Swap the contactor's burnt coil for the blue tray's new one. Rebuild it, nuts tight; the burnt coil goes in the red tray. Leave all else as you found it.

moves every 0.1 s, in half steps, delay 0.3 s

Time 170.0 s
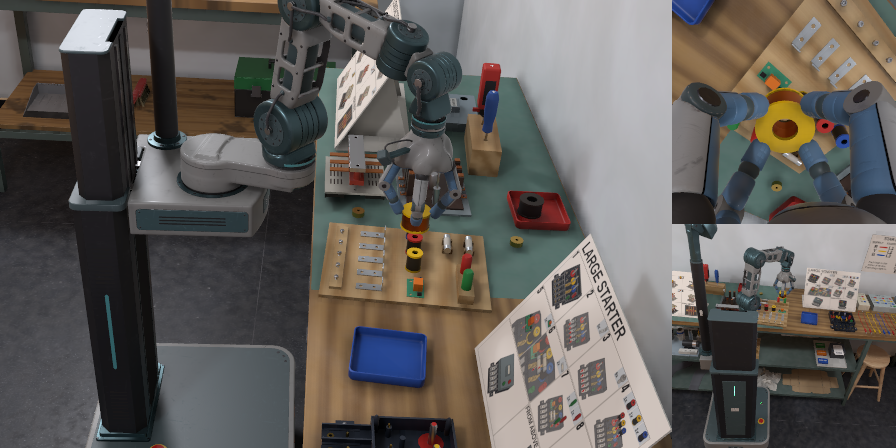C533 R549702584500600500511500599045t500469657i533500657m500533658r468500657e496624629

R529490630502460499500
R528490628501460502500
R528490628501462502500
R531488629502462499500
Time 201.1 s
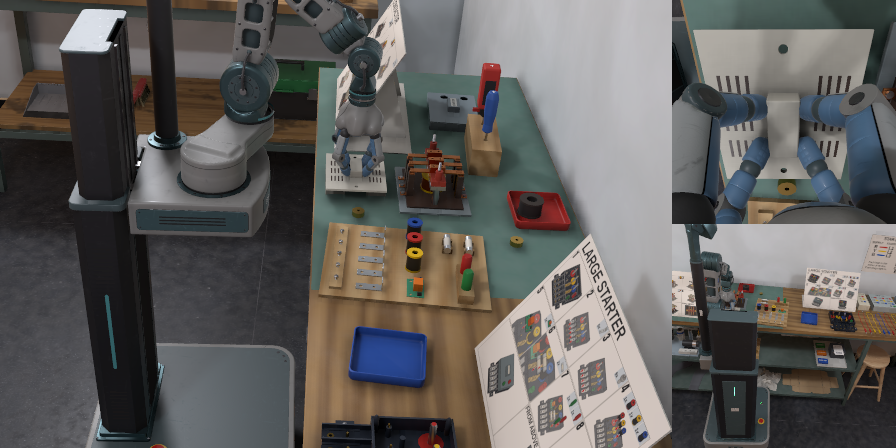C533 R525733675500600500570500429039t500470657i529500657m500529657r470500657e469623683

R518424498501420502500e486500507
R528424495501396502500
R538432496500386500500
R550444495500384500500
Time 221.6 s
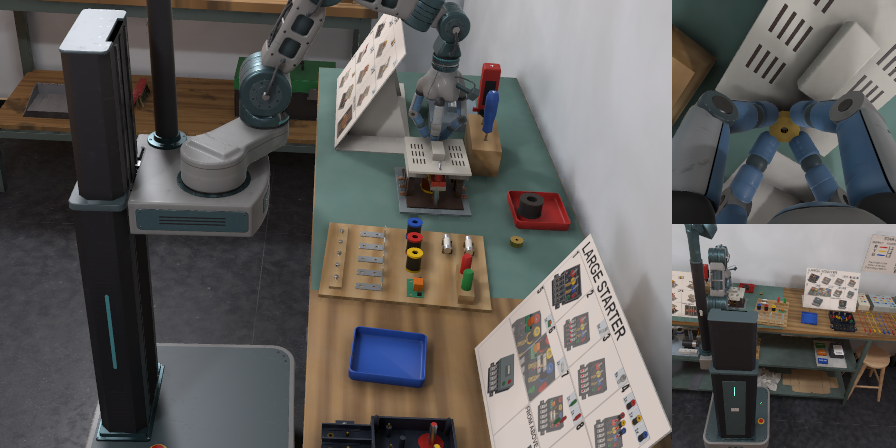C533 R570717688500600500402499518022t500480657i521500657m500521658r480500657e502630681

R500500500498610501500
R500500500498612501500
R500498500498612501500e496508508
R500498500498612501500
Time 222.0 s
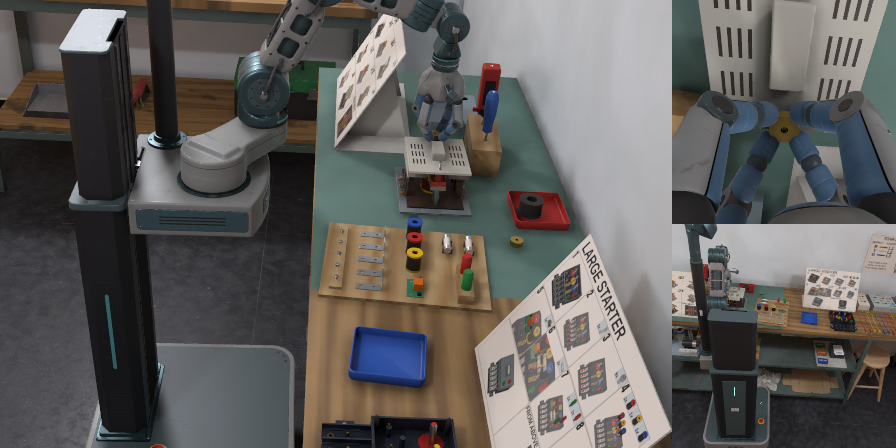C533 R570717688500600501432499573021t500480657i521500657m500520658r480500657e501630682

R500500500500612500500
R500500500500612500500
R500498500498612501500
R500500500498612501500
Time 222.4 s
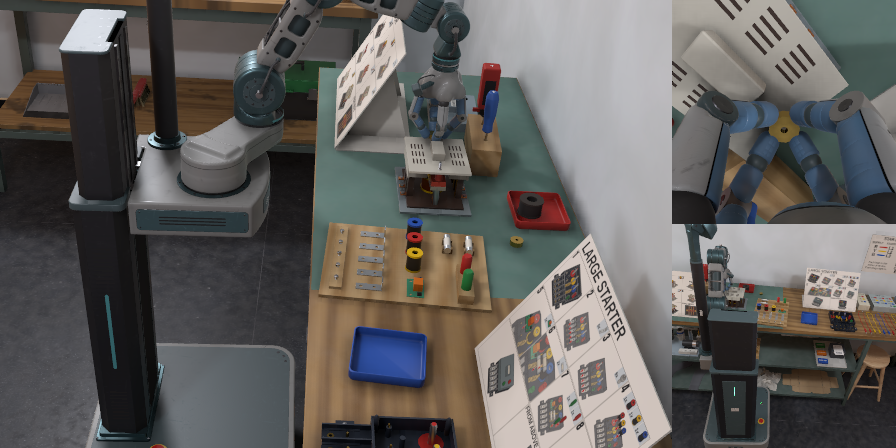C533 R570717688500600500506500600021t500480657i521500657m500520657r480500657e501632683

R500500500500610500500
R500498500500602500500
R500500500500588500500e499508506
R500500500500562500500
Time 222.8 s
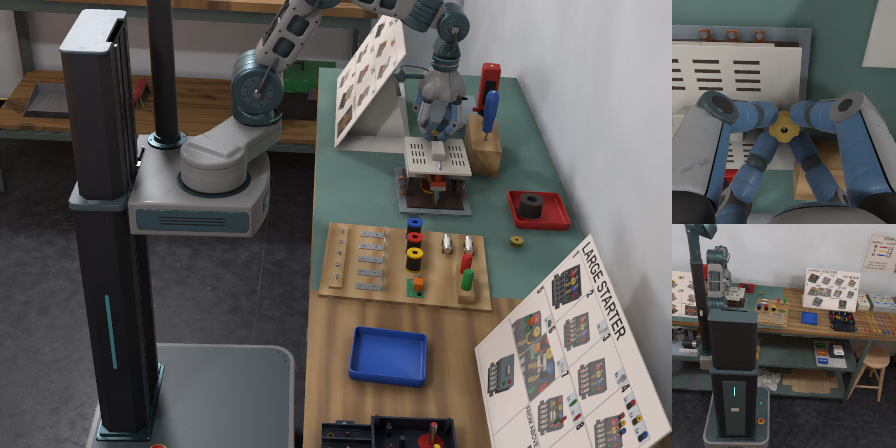C533 R570717688500600500577500564021t500480657i521500657m500520657r480500657e501632684

R500498500500530500500
hold
hold
R500500500500496500500t500508496i486500493m500486493r514500493
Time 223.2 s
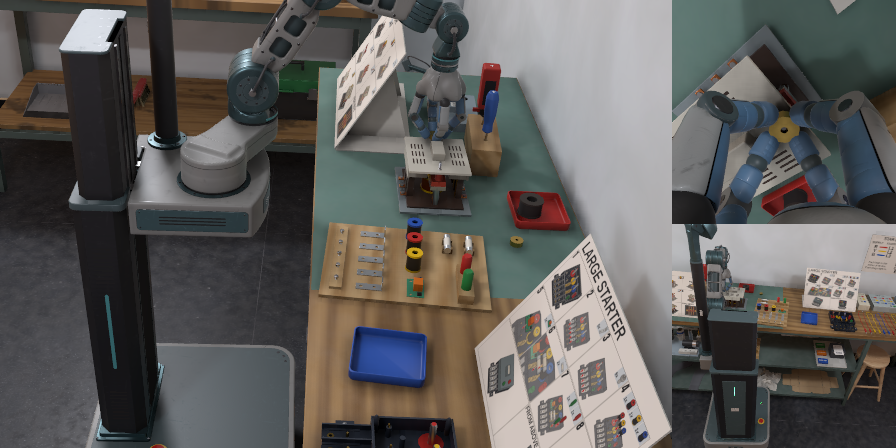C533 R570717688500600500600500507021t500480657i520500657m500520657r480500657e500633684

R500500500500494500500t500503499i495500498m500495498r505500498
R500498500500492500500t500499500i501500500m500501500r499500500
R500500500500488500500t500497500i503500500m500503500r497500500
R500500500500472500500t500497500i503500500m500503500r497500500
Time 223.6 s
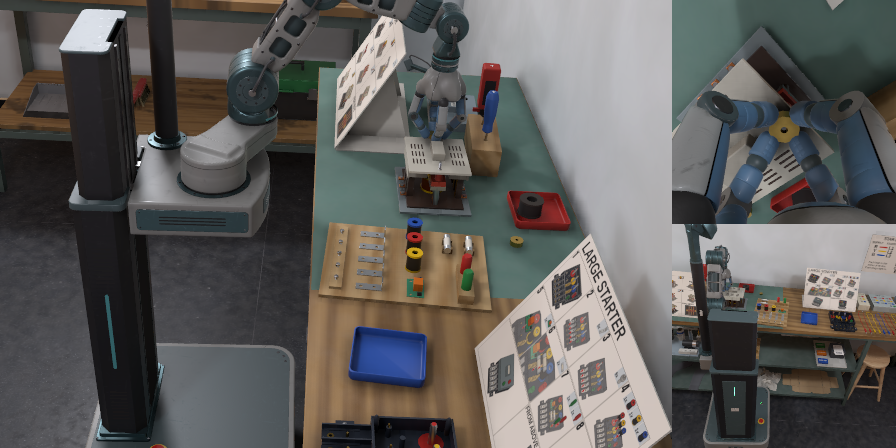C533 R570718688500600500600500504021t500480657i521500657m500520657r480500657e500633684

R500500500500450500500
R500500500500422500500m500502500r498500500
R502500499501402502500t500499500i501500500
R500500500501392502500
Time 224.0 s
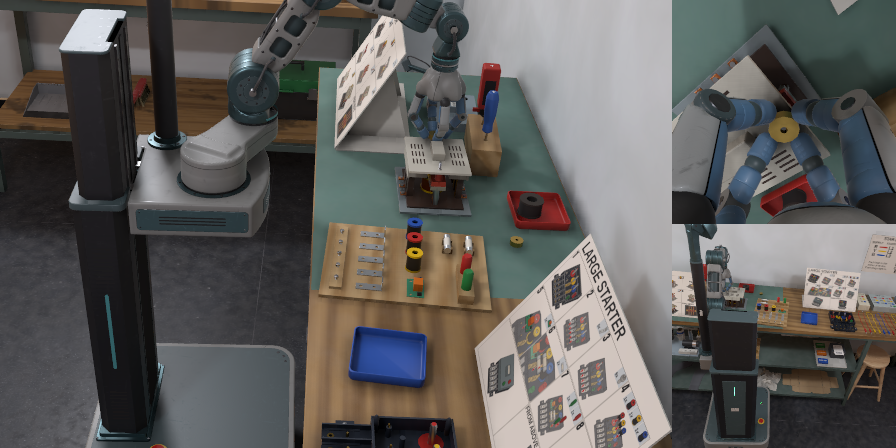C533 R570717688500600500599500516027t500477657i523500657m500523658r477500658e500633684

R499500498502388499500r499500500e499498498
R500498500502388499500
R500498500500388500500
R500500500500388500500
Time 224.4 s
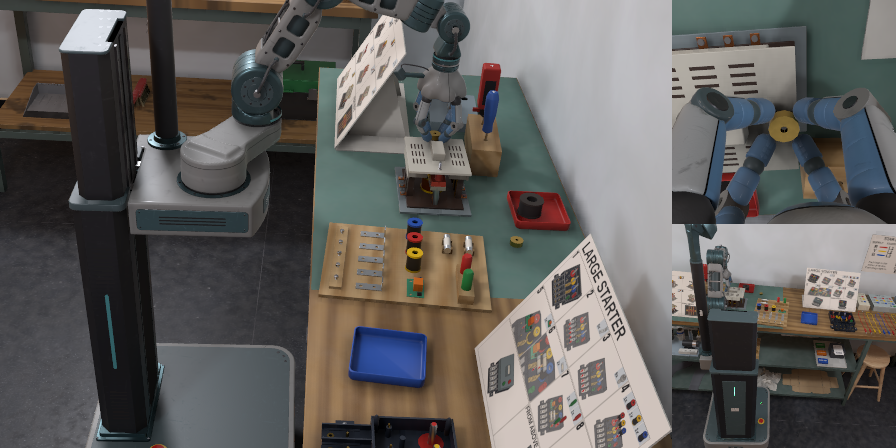C533 R570717688499600500569500573031t500475657i525500658m500525658r475500658e501632683

R499502498502390499500
R499500498502390499500t500499501
R500500500500388500500e500500500
R501500502500388500500
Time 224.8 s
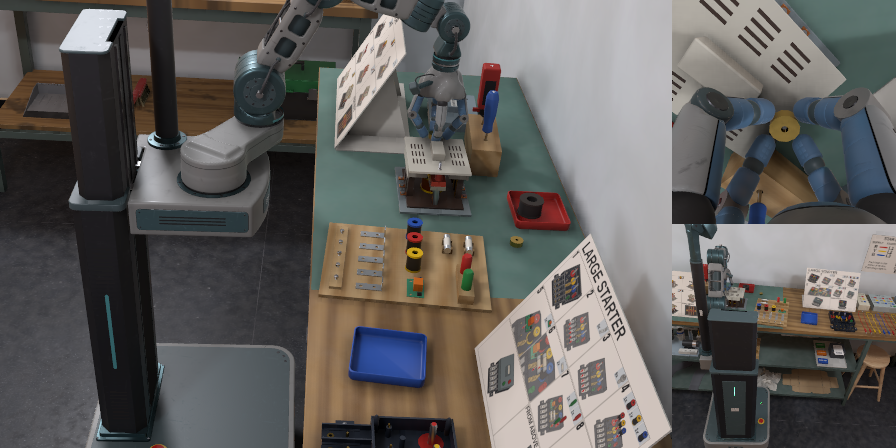C533 R570717688500600500494500600030t500476657i525500658m500525658r475500658e501631683

R498498501502392499500
R501498497502404499500
R501500497500422500500
R501500502500454500500
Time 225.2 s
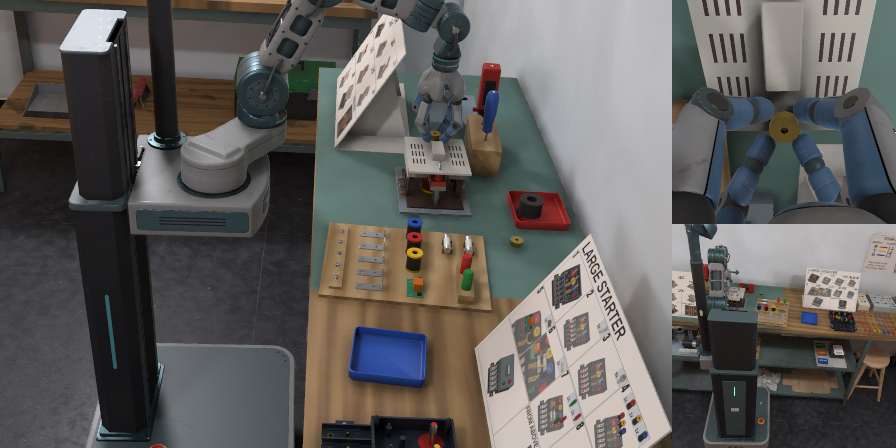C533 R570717688500600500424499564031t500474658i525500658m500525658r475500658e501631682

R500500500i501500500
hold
hold
hold
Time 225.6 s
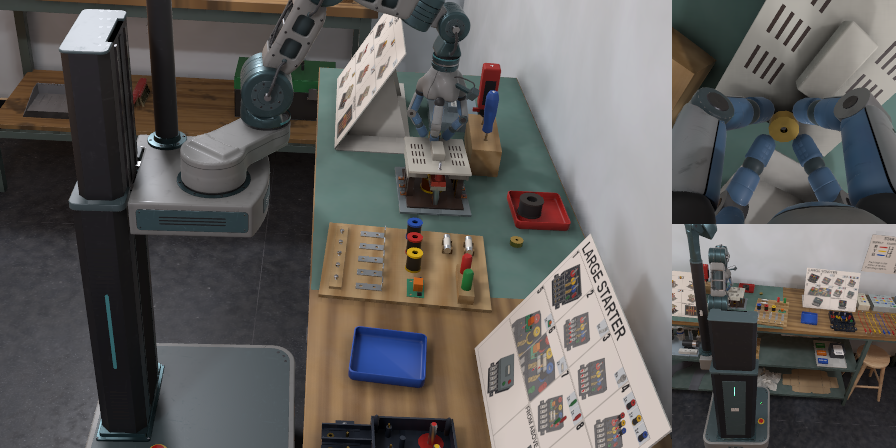C533 R570717688500600500401499514031t500474658i525500657m500525658r475500658e502630681

Rt500506500i496500501m500494500r505500500
hold
Rt500506499i495500500m500494500r505500500
Rt500502499i498500499m500498499r502500499
Rt500507497i492500496m500491496r508500496
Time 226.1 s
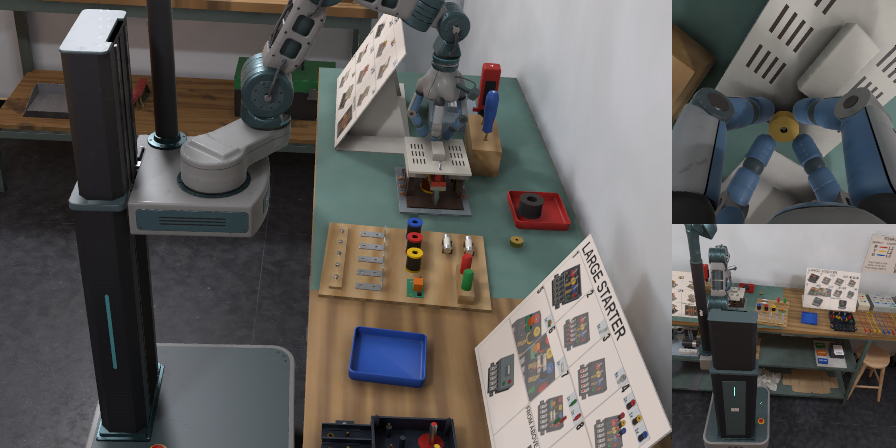C533 R570717688500600500401500514029t500476658i524500657m500524658r475500658e502630681

Rt500511495i485500493m500484492r515500493
Rt500514493i481500490m500480489r519500490
R500500500i482500491
R500500500500516500500
R500500500500544500500m500481490r518500491
R500500500500572500500
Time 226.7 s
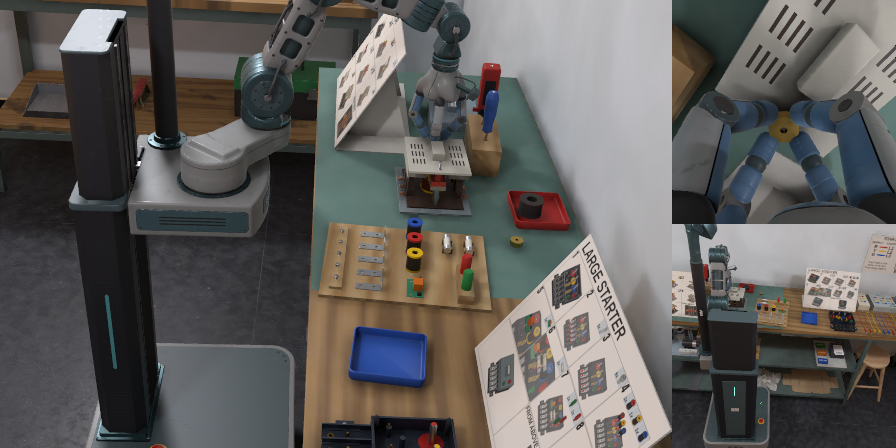C533 R570717687500600500401500514022t500480658i520500657m500521658r479500657e502630681

R500500500500594500500e495506511
R500500500498608501500
R500500500498612501500
R500500500498612501500
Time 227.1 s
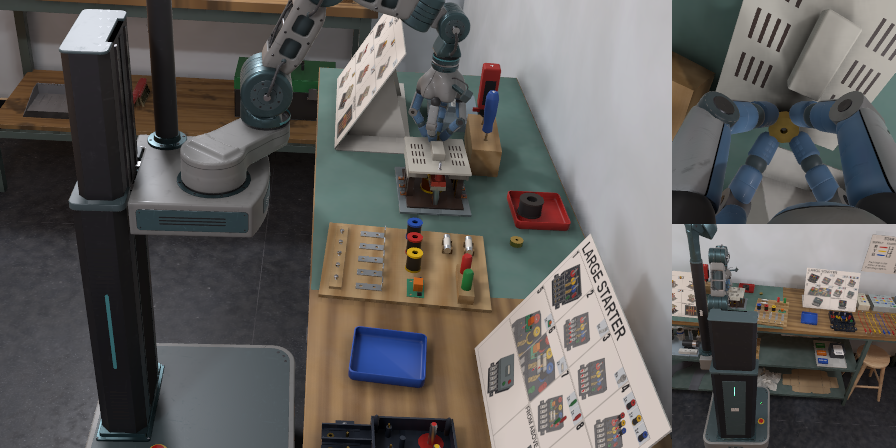C533 R570717687500600501409499542022t500480657i520500657m500521657r479500657e502630681

R500498500498612501500
R500500500498612501500
R500500500500612500500
R500500500500612500500
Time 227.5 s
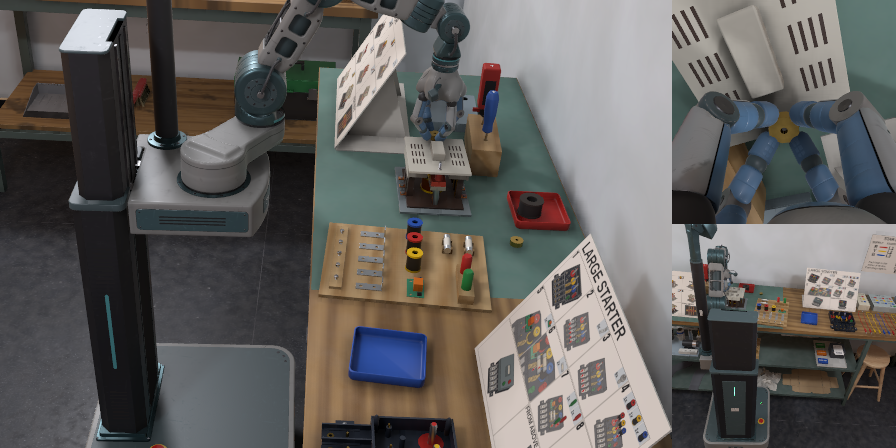C533 R570718687500600501466499594022t500480657i520500657m500521657r479500657e501631683

R500500500498610501500e497508507
R500500500498610501500
R500500500498612501500
R502500499500604500500
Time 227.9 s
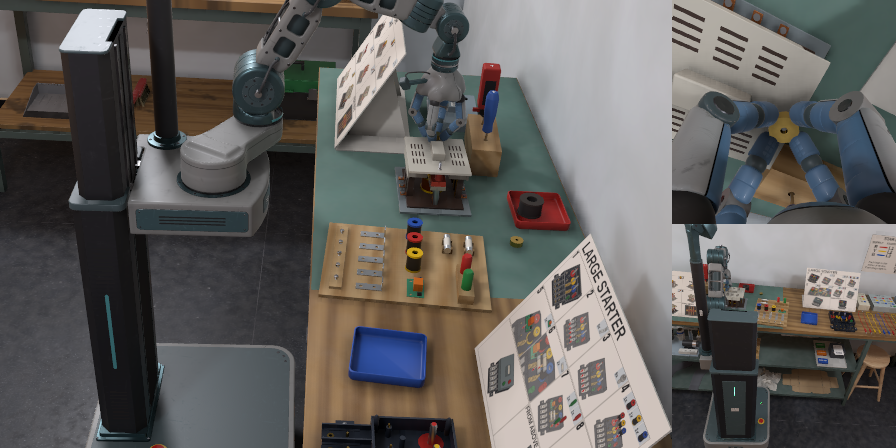C533 R570718688500600501545499589022t500480657i520500657m500521657r479500657e501631683

R502500499500588500500
R500500500500562500500
R500500500500530500500
hold
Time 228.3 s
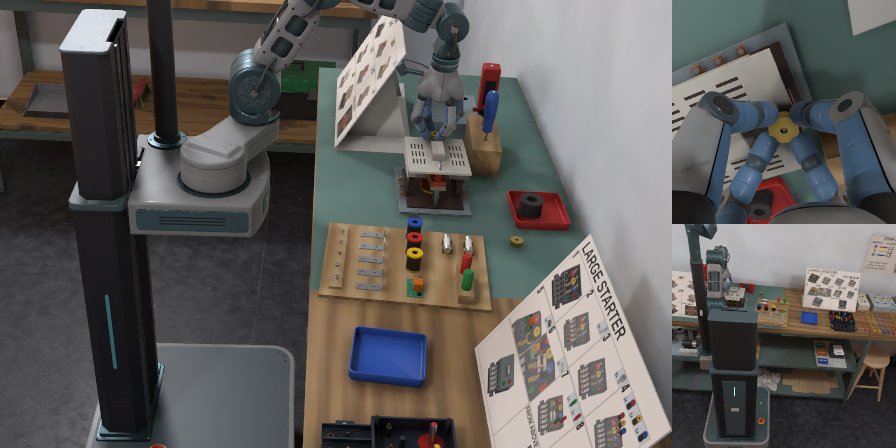C533 R570718688500600500595500531022t500480657i520500657m500521657r479500657e501632684

hold
R502500499500496500500t500509496i487500494m500485493r513500494
R502500499500492500500t500503499i495500498m500495498r505500498
R500500500500492500500t500499500i501500500m500501500r499500500
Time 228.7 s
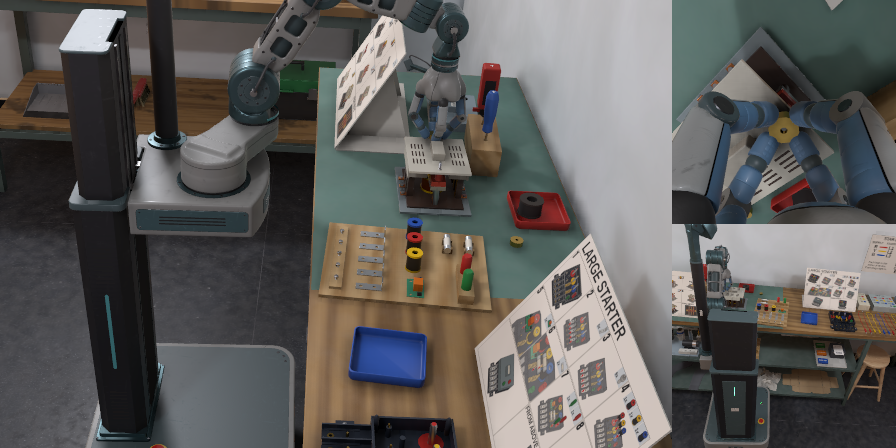C533 R570718688500600500600500503022t500480657i520500657m500521657r479500657e500633684

R500500500500488500500t500497500i503500500m500503500r497500500
R500500500500472500500i503500500m500504500r497500500
R500500500500450500500t500498500
R500500500500424500500e501502502
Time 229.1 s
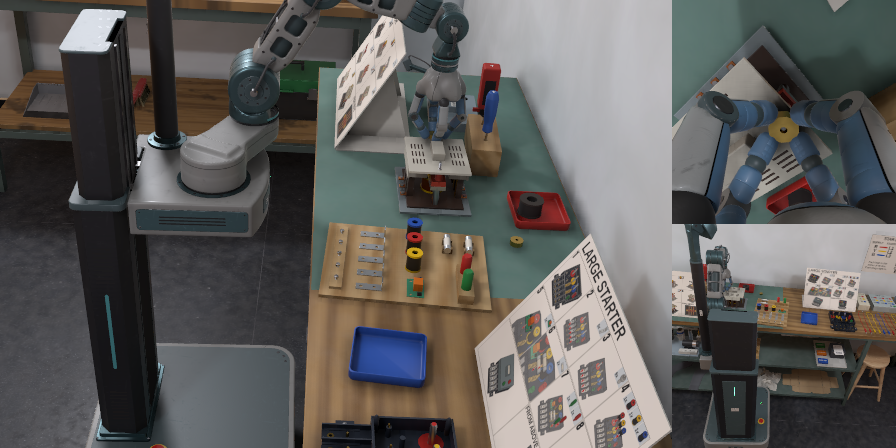C533 R570718688500600500600500507024t500478658i521500658m500522658r478500657e500632684

R500500500500402500500t500499500i501500500
R500500500500390500500
R499500498500388500500i501500500
R499500498500388500500
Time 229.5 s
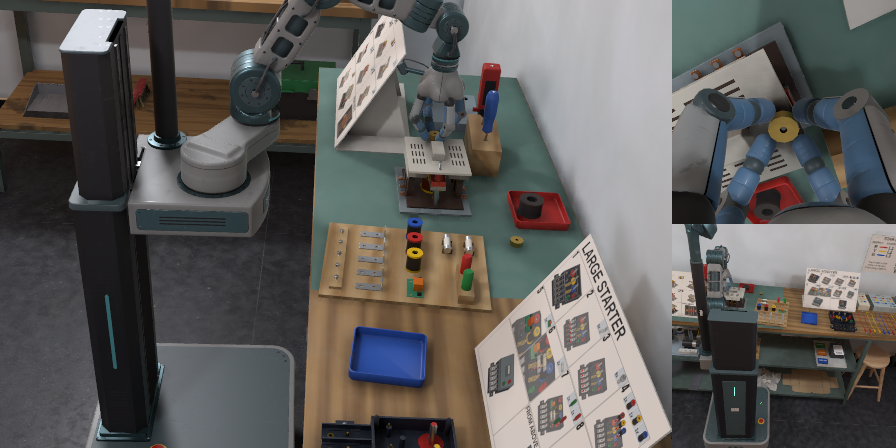C533 R570718688500600500591500541031t500476658i524500658m500525658r475500657e500632684

R500500500500388500500
R502498499500390500500t500499500e502500499
R502500499500390500500
R500500500503388501500t500498500
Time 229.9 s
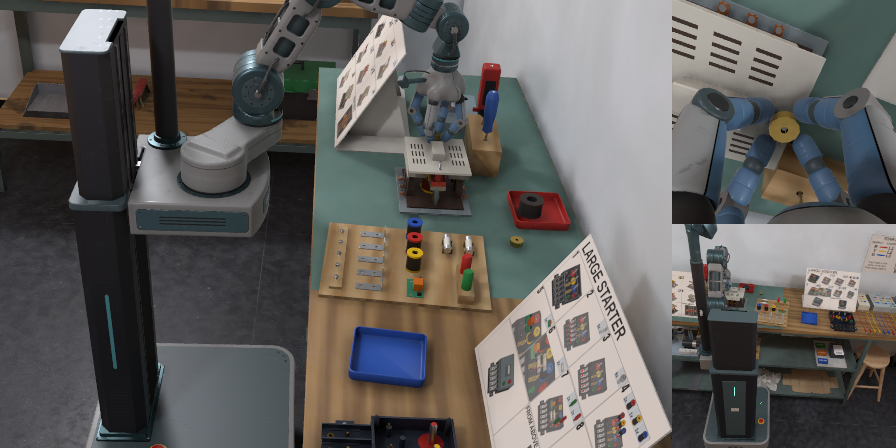C533 R570718688500600500534500594031t500475658i525500658m500526658r475500657e501631683

R500500500503388501500
R499500498500388500500
R498500501501392497500e498498501
R500500500502404499500
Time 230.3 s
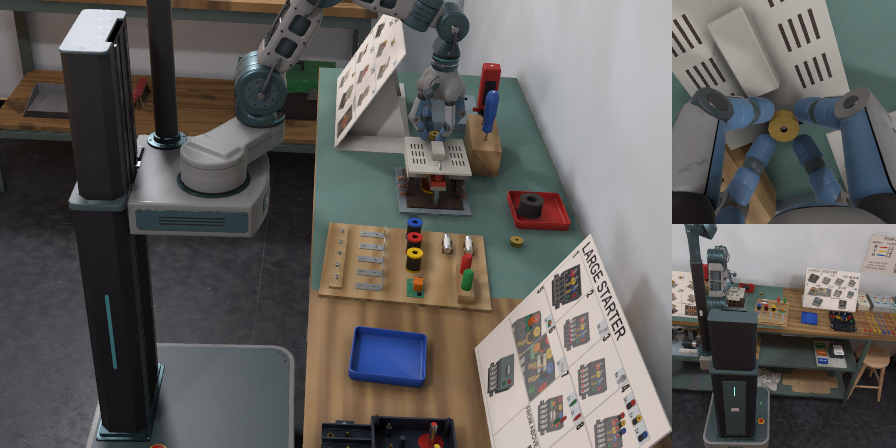C533 R570717688500600500455500589032t500474658i525500658m500526658r475500657e501631682

R500500500500422500500
R502500499500456500500
R500500500500484500500
hold
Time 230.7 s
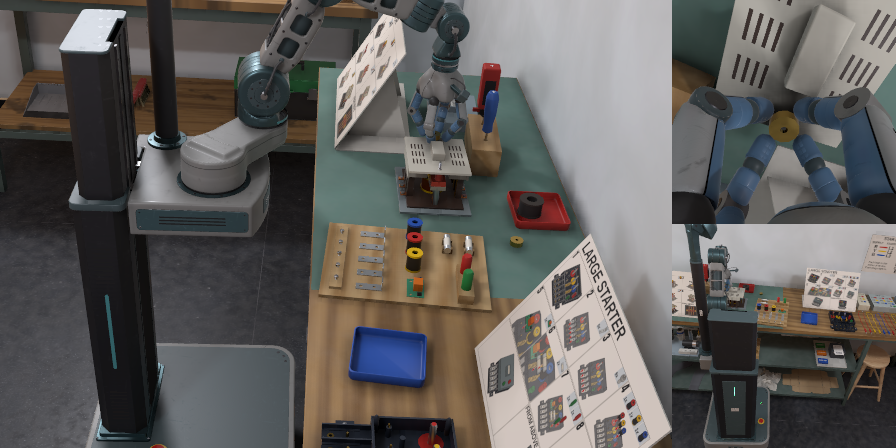C533 R570718688500600501406500533032t500474657i525500658m500526658r475500657e501630682

Ri502500500
hold
Rt500505500i496500500m500494500r505500500
Ri496500501
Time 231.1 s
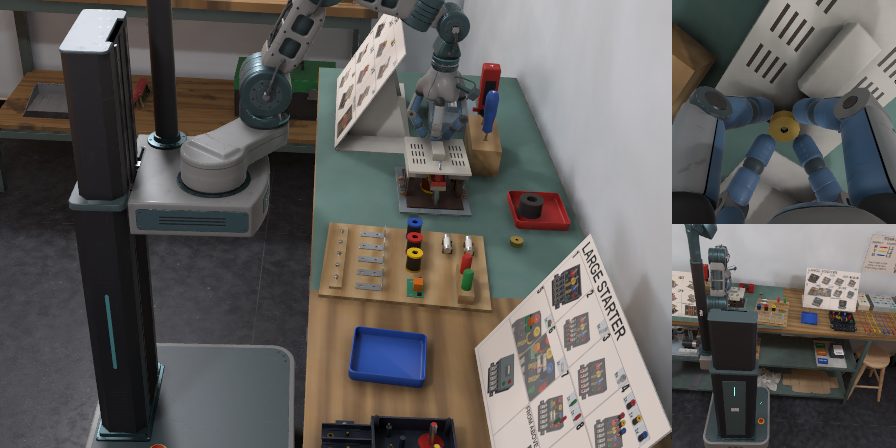C533 R570718688500600500401500513032t500474657i524500657m500526658r475500657e502630681

Rt500505500m500494500r505500500
Rt500505500i495500500
Rt500503499i496500498m500495498r505500498
Rt500507496i489500494m500488494r512500494
Rt500510494i484500491m500483490r517500491
Rt500507496i488500494m500486493r513500494
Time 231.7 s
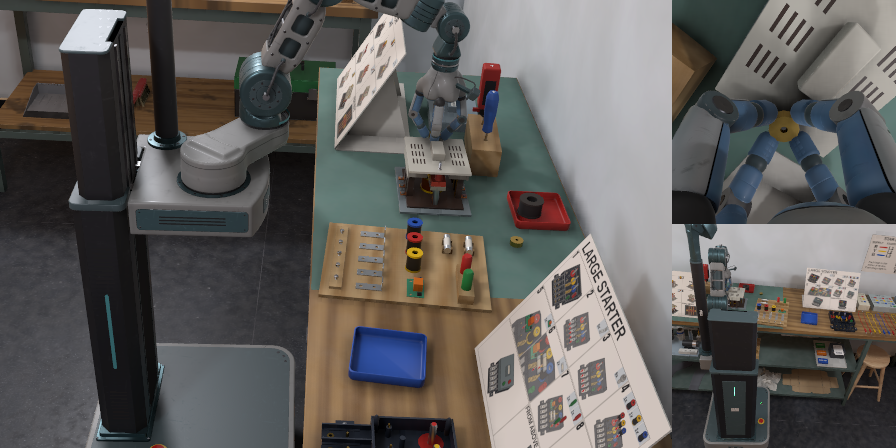C533 R570717688500600500401500514023t500479658i521500658m500521658r479500658e502630681

R500498500500516500500m500487494
R500498500500544500500
R500498500500574500500
R500498500500596500500t500508497i487500494r513500494
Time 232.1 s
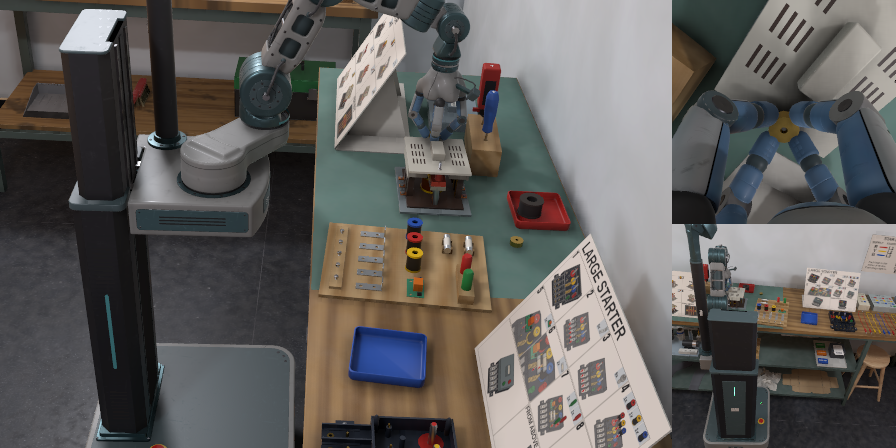C533 R570718688500600500401500515021t500480657i520500657m500520657r480500657e502630681

R500498500498606501500t500509496i486500493m500484492r515500492
R500498500498610501500t500510495i484500492m500483491r517500491
R500498500498612501500i483500491m500482491r518500491e497508509
R500498500499612498500t500510495r517500491
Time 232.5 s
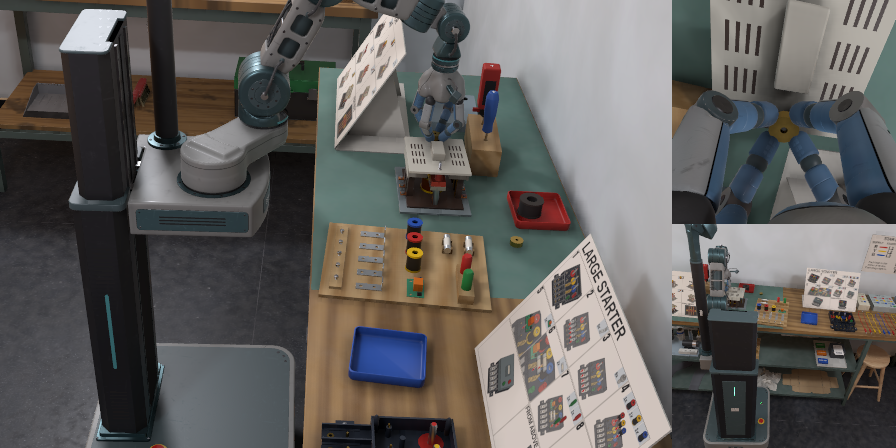C533 R570718688500600501425499566021t500480657i520500657m500520657r480500657e501630682

R500498500499612498500
R500498500498612501500
R500498500499612503500
R500498500500612500500
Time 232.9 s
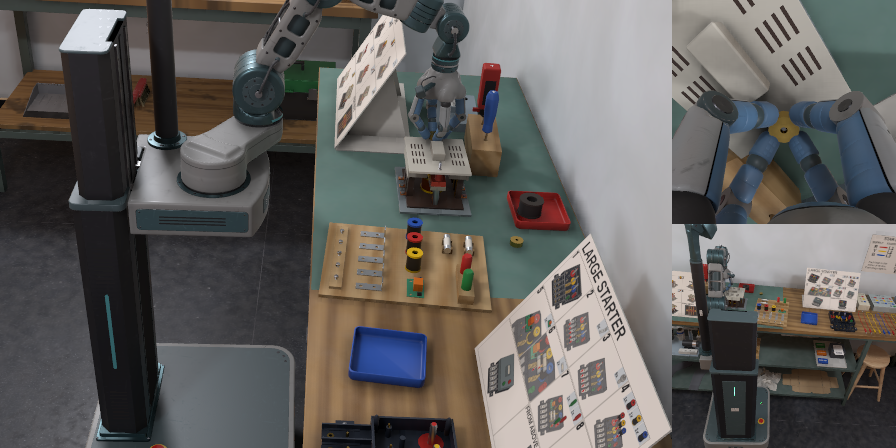C533 R570718688500600500496500600020t500480657i520500657m500519657r480500657e501631683

R499498498500612500500
R500498500500612500500
R500498500498602501500e500508507
R500498500498588501500
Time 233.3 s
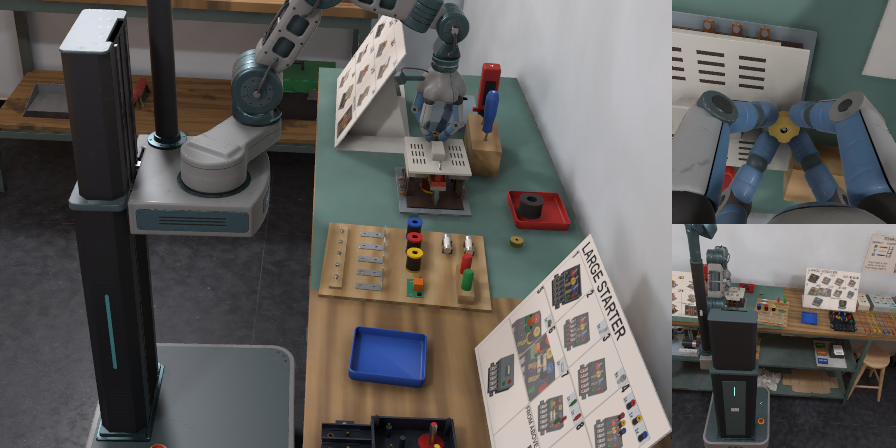C533 R570718688500600500570499572020t500480657i520500657m500519657r480500657e501632684

R500498500500562500500
R500498500500530500500
hold
hold
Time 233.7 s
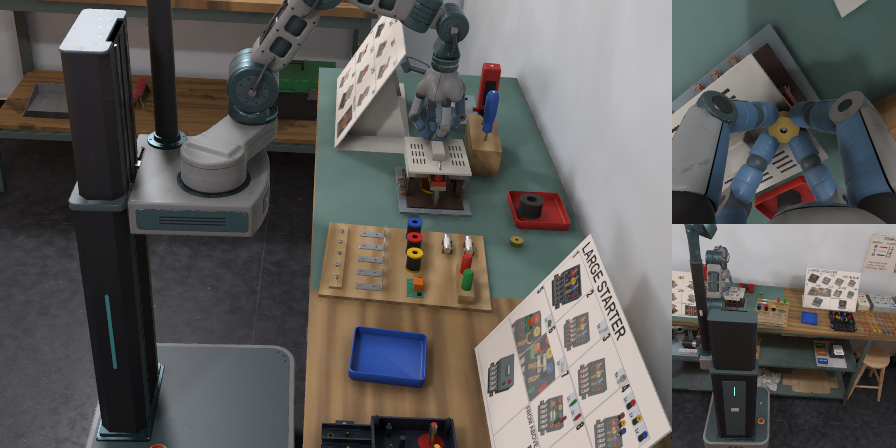C533 R570718688500600500599500510020t500480657i520500657m500519657r480500657e501633685

R500498500500496500500t500508497i487500494m500486494r513500494
R500498500500492500500t500503499i496500498m500495498r505500498
R500498500500490500500t500499500i501500500m500501500r499500500
R500498500501488502500t500497500i503500500m500503500r497500500
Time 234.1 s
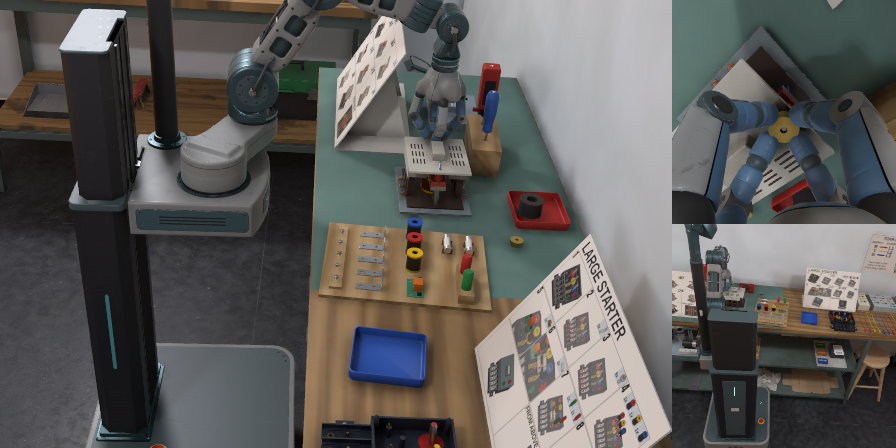C533 R570718688500600500600500503020t500480657i520500657m500519657r480500657e500633685

R500500500501472502500i503500500
R500500500502450499500m500502499
R499500498502424499500
R499500498500402500500
